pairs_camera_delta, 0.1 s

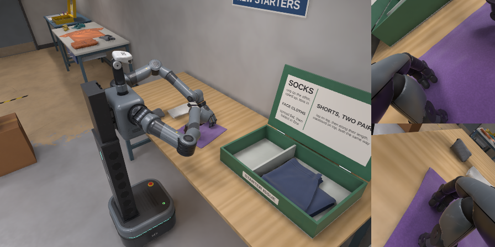R 39 81 1759, 6 83 56, -70 -36 61, 52, tips 17 12 124, 27 81 125, 6 81 125, -16 81 121. L 155 3 1863, 6 82 57, -71 -36 60, 51, tips 17 -13 123, 27 -81 124, 6 -81 124, -16 -81 121. Base. Camera 1076, -6 -83 -56

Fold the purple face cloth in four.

R: position x=+0 y=+3 z=+2 grip=+1 thumb thumb_x=+0 thumb_y=+0 thumb_z=+0 index index_x=+0 index_y=+0 index_z=+0 middle middle_x=+0 middle_y=+0 middle_z=+0 ring ring_x=+0 ring_y=+0 ring_z=+0 | L: position x=+0 y=+2 z=+2 thumb thumb_x=+0 thumb_y=+0 thumb_z=+0 index index_x=+0 index_y=+0 index_z=+0 middle middle_x=+0 middle_y=+0 middle_z=+0 ring ring_x=+0 ring_y=+0 ring_z=+0 | base forward=+0 left=+0 turn_left=+0.0
